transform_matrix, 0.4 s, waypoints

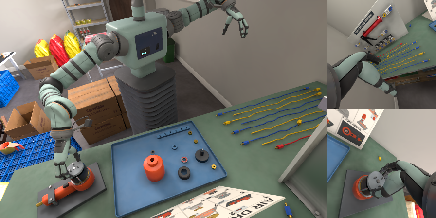R 377 -611 126, 1 0 -100, 66 -75 1, 49, tips 13 10 105, 20 71 105, 5 71 105. L 455 233 362, 0 0 -100, -100 0 0, 81, tips 13 10 103, 18 -89 104, 3 -90 105. Base. Camera 846 -544 609, -61 47 -64, 67 73 -10
right matrix: 0.755 0.656 0.014 0.377 0.656 -0.755 0.001 -0.611 0.012 0.008 -1.000 0.126; gripper: 0.049; thumb: 0.013 0.010 0.105; index: 0.020 0.071 0.105; middle: 0.005 0.071 0.105
left matrix: 0.001 -1.000 -0.001 0.455 -1.000 -0.001 0.002 0.233 -0.002 0.001 -1.000 0.362; gripper: 0.081; thumb: 0.013 0.010 0.103; index: 0.018 -0.089 0.104; middle: 0.003 -0.090 0.105
base: 0.000 0.000 0.000

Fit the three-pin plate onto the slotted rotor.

right matrix: 0.755 0.656 0.015 0.377 0.656 -0.755 0.001 -0.611 0.012 0.009 -1.000 0.122; gripper: 0.034; thumb: 0.013 0.020 0.104; index: 0.020 0.066 0.105; middle: 0.004 0.065 0.104
left matrix: 0.001 -1.000 0.000 0.455 -1.000 -0.001 0.002 0.233 -0.002 0.000 -1.000 0.362
